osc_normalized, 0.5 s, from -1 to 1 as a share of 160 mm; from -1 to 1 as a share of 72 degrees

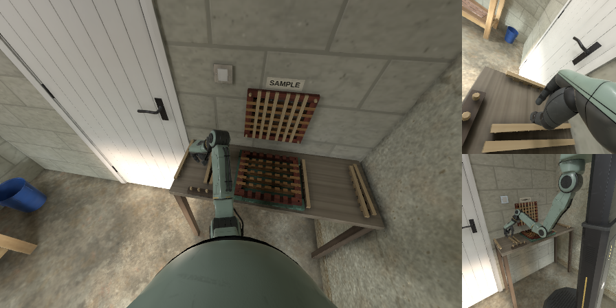R 667 171 87, 6 -1 -100, 53 85 2, 9, tips 19 36 149, 21 76 150, 8 52 90, -14 48 80. Base. Head 1 49. Camera 108 2 796, 66 1 -76, 2 -100 0

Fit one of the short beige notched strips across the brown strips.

[0.285, 0.582, -0.097, -0.007, -0.016, 0.256, 0.83, 0.000, 0.000, 0.000, 0.000, 0.000, 0.000, 0.000, 0.000, 0.000, 0.000, 0.000, 0.000, 0.000, 0.000, 0.000, 0.000, 0.000]
